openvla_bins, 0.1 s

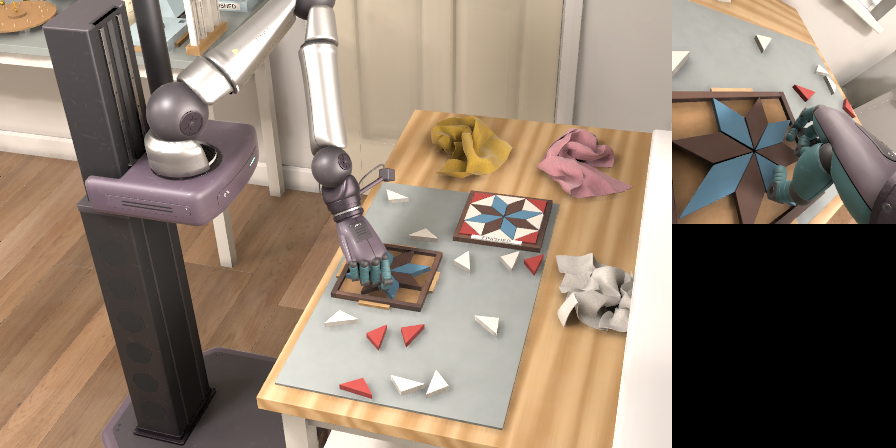R 73 112 1760, 9 81 57, 43 49 -76, 22, tips 16 21 106, 17 72 108, 6 43 73, -9 40 65, -22 40 58. Base. Camera 1123, -7 -82 -57

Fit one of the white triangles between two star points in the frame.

128 127 127 128 128 128 57 128 128 128 128 128 128 128 128 129 128 128 128 128 128 128 128 128 128
